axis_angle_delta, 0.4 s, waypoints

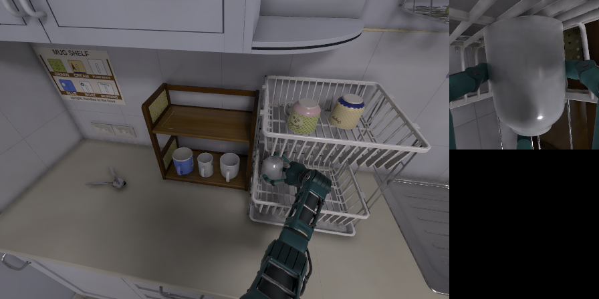R 695 -219 115, 75 54 -38, -28 78 56, 86, tips 0 -49 152, 47 27 152, -44 26 152. Base. Head -1 41. Camera 114 -2 725, 75 -2 -66, -2 -100 0

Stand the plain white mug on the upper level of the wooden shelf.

position: 0.1 0.0 2.5; rotation: 0.96 0.27 0.01 0.2; gripper: 6.4; thumb: 0.0 2.9 -0.8; index: -4.4 -2.5 -1.6; middle: 3.4 -1.8 -1.1
base: 0.0 0.0 0.0
